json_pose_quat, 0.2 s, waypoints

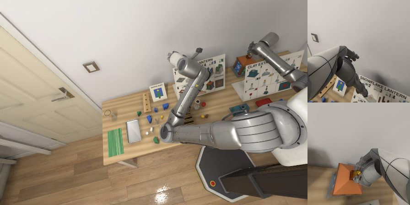R 672 -399 980, 0 2 -100, 85 -53 -1, 16, tips 15 32 134, 26 64 136, 7 64 135, -11 47 60. L 607 224 1258, 45 -52 -72, -82 -55 -11, 104, tips 9 10 133, 25 -112 135, 7 -113 135, -11 -113 131. Base. Camera 32 500 1853, 52 -3 -86, -31 -94 -15
{"right": {"position": [0.672, -0.399, 0.980], "rotation": [0.006, -0.875, -0.484, -0.005], "gripper": 0.016, "thumb": [0.015, 0.032, 0.134], "index": [0.026, 0.064, 0.136], "middle": [0.007, 0.064, 0.135], "ring": [-0.011, 0.047, 0.060]}, "left": {"position": [0.607, 0.224, 1.258], "rotation": [0.127, 0.809, -0.455, 0.350], "gripper": 0.104, "thumb": [0.009, 0.010, 0.133], "index": [0.025, -0.112, 0.135], "middle": [0.007, -0.113, 0.135], "ring": [-0.011, -0.113, 0.131]}, "base": [0.000, 0.000, 0.000]}

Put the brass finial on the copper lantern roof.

{"right": {"position": [0.673, -0.397, 0.980], "rotation": [-0.001, -0.962, -0.274, 0.001], "gripper": 0.001, "thumb": [0.015, 0.054, 0.127], "index": [0.023, 0.054, 0.132], "middle": [0.006, 0.052, 0.128], "ring": [-0.011, 0.046, 0.061]}, "base": [0.000, 0.000, 0.001]}
